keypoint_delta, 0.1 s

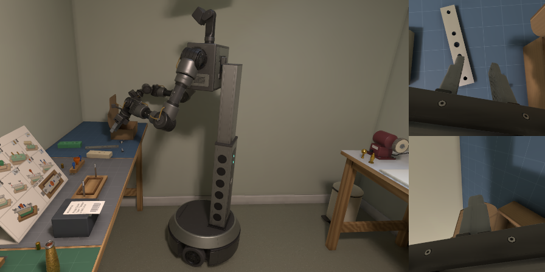R -605 407 1981, -77 60 -20, 53 78 33, 0. L -550 489 1543, -56 83 -3, 14 14 98, 39. Base. Camera 596, 2 31 95, 100 -6 0

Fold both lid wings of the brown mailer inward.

R467508501505502492507502487 L508506476513499527484495536 B500500500
